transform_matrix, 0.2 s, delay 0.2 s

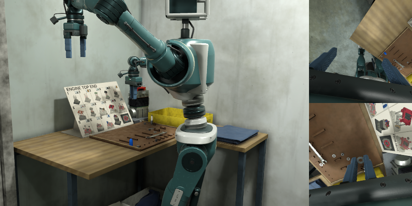R 385 -394 1018, 0 0 -100, 81 -59 0, 16. L 429 231 1283, 0 0 -100, 0 -100 0, 110. Base. Camera -190 1443 1330, 23 -96 -18, -97 -24 2
right matrix: 0.592 0.806 0.000 0.385 0.806 -0.592 0.002 -0.394 0.002 -0.001 -1.000 1.018; gripper: 0.016
left matrix: 1.000 0.001 0.000 0.429 0.001 -1.000 -0.001 0.231 0.000 0.001 -1.000 1.283; gripper: 0.110
base: 0.000 0.000 0.000

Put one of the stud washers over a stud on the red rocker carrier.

right matrix: 0.582 0.813 0.003 0.395 0.813 -0.582 -0.003 -0.444 -0.001 0.004 -1.000 1.047; gripper: 0.009
left matrix: 1.000 0.001 0.000 0.430 0.001 -1.000 -0.001 0.231 0.000 0.001 -1.000 1.283
